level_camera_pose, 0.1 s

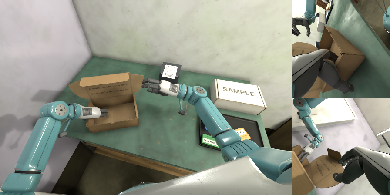R 5 450 408, -84 38 38, -48 -85 -21, 35, tips 16 24 124, 21 72 125, 4 76 125. L -261 592 345, -21 89 40, -96 -11 -26, 81, tips 15 1 124, 20 -97 125, 4 -94 126. Base. Head -15 52. Camera 616, 0 79 62, 100 0 0
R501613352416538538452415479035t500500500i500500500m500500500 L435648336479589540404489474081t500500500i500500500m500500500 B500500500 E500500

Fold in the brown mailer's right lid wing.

R504614352419544538451413496039t500495501i500503501m500498501 L434650336478589540404488474079t500499500i502503501m500501500
